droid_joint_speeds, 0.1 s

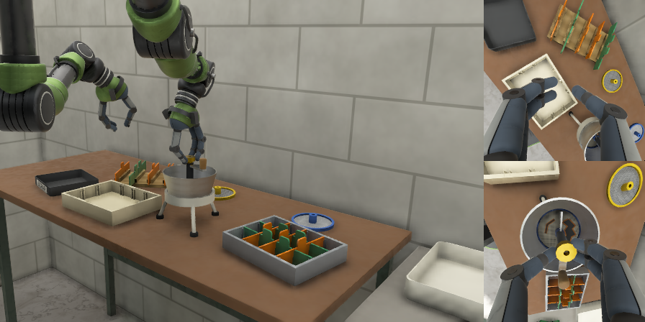R joints -47 49 32 16 -108 32, 480 242 194, 15 4 -99, 95 28 15, 19, tips 0 -18 143, 12 18 146, -12 19 146. L joints 54 -10 121 43 -78 103, 390 505 254, 28 26 -92, 92 -35 18, 22, tips 0 20 145, 12 -19 146, -12 -19 146. Torso joints 834. Base. Camera -127 -809 497, 58 77 -25, 80 -59 3

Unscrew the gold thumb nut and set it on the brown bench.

[-0.10, 0.10, -0.21, -1.11, 0.03, -2.08, 0.97, 0.000, 0.000, 0.000, 0.000, 0.000, 0.000, 0.000, 0.000, 0.000, 0.00, 0.00, 0.00, 0.00, 0.00, 0.00, 0.83, 0.000, 0.000, 0.000, 0.000, 0.000, 0.000, 0.000, 0.000, 0.000, 0.000, 0.000, 0.000, 0.00]
